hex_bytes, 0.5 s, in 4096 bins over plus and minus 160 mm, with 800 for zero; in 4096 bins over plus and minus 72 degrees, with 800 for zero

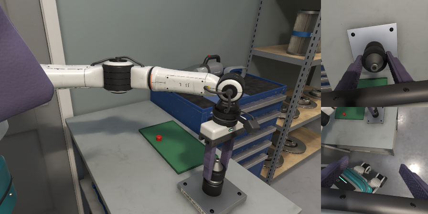R -81 -1 114, 12 90 41, 50 30 -81, 128. L 177 433 489, 0 100 0, -83 0 -56, 58. Base. Camera 533, 2 43 90, 100 -4 0

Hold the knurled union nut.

8008008008008008000008018068037FD7FAEA4A0A800800800
